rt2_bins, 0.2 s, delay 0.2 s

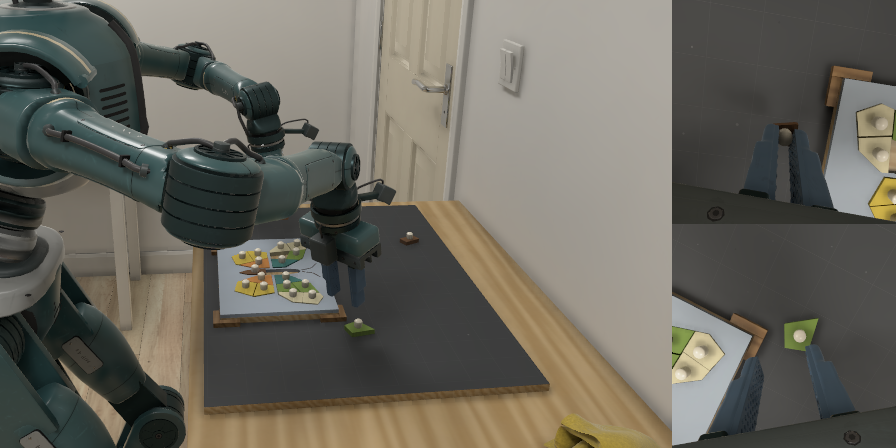R 452 -161 78, 16 15 -98, 65 -76 -2, 36. L 385 208 72, 20 0 -98, -5 -100 -1, 11. Base. Camera 281 -1110 571, 15 92 -37, 99 -14 4

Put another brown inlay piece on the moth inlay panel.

0 128 128 128 127 127 129 171 129 92 128 129 128 49 255 128 128 128
